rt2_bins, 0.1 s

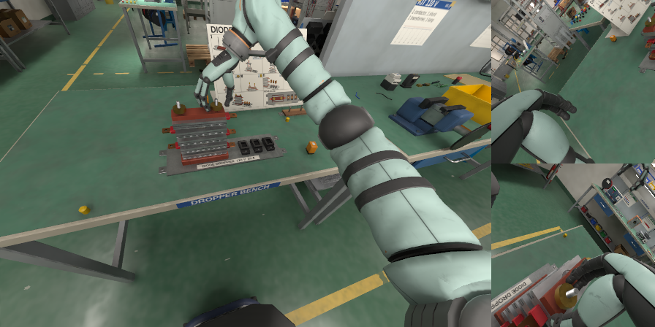R 615 -87 174, 0 1 -100, -18 98 1, 40, tips 12 13 104, 20 65 105, 5 66 105. L 469 371 320, 0 0 -100, -98 21 0, 72, tips 12 3 105, 21 -82 105, 5 -82 105. Base. Camera 235 -26 397, 60 -26 -76, -29 -95 9

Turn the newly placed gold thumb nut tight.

0 128 129 129 129 127 135 128 128 128 128 128 128 128 128 128 128 128 128 128 128 128 128 26 128 128 128 128 128 128 128 128 128 128 128 128
